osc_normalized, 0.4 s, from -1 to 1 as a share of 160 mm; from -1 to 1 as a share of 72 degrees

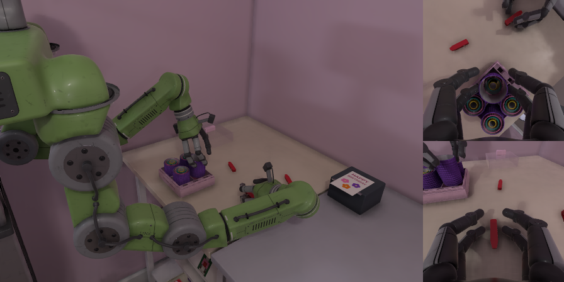R 567 -110 27, 16 87 -47, 98 -18 0, 31, tips 18 -24 147, 18 24 147, -18 23 147, -18 -24 147. L 484 48 97, 23 -24 -94, -72 -70 0, 50, tips 18 33 147, 18 -33 147, -18 -34 147, -18 34 147. Base. Camera -30 -724 654, 51 72 -47, 81 -58 1

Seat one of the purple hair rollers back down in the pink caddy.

[-0.019, 0.048, 0.287, -0.034, 0.025, 0.006, 0.50, 0.000, 0.000, 0.000, 0.000, 0.000, 0.000, 0.000, -0.009, -0.008, 0.000, 0.000, 0.000, 0.011, 0.016, 0.267, 0.000, -0.001, 0.007, 0.20, 0.000, 0.000, 0.000, 0.000, 0.000, 0.000, 0.000, 0.000, 0.000, 0.000, 0.000, 0.000, 0.000, 0.000, 0.000]
